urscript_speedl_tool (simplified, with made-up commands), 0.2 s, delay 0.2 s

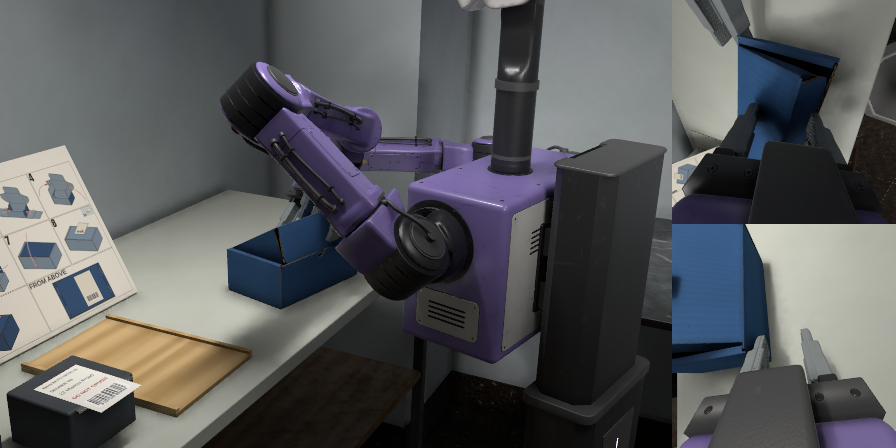R -87 582 1642, -44 64 -63, -77 10 63, 43. L -27 515 1501, -30 92 24, 72 39 -58, 65. Base. Camera 1475, 0 33 95, 100 -1 0

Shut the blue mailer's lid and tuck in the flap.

right: speedl(in_tool([0.000, 0.000, 0.000, 0.00, 0.00, 0.00]), a=5)
right: rq_move(137)
left: speedl(in_tool([0.000, 0.033, 0.019, -0.60, -0.02, 0.00]), a=5)
left: rq_move(80)
set_base([0.000, 0.000, 0.00])
